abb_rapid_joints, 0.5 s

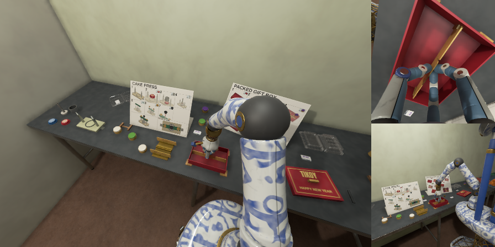R joints -26 33 -1 111 2 37 24, 444 183 40, -3 0 -100, 100 -1 -3, 5, tips 0 -12 146, 8 6 145, -8 6 145. Torso joints 508. Base. Camera 16 176 732, 65 21 -73, 31 -95 0
MoveAbsJ [-25.9,32.8,-1.0,111.3,2.1,37.4,23.7], vmax, fine, tool0;
g_MoveTo 5.2;
Set_thumb [0.0,-11.7,145.6];
Set_index [8.0,6.0,145.1];
Set_middle [-8.0,6.2,144.9];
Set_torso [508.3];
Set_base [0.0,0.0,0.0];

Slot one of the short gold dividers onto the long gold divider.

MoveAbsJ [-25.9,32.3,-1.1,111.3,2.0,37.9,23.7], vmax, fine, tool0;
g_MoveTo 16.0;
Set_thumb [0.0,-16.1,146.6];
Set_index [13.6,8.0,146.0];
Set_middle [-13.4,8.0,145.9];
Set_base [-0.1,0.0,0.0];
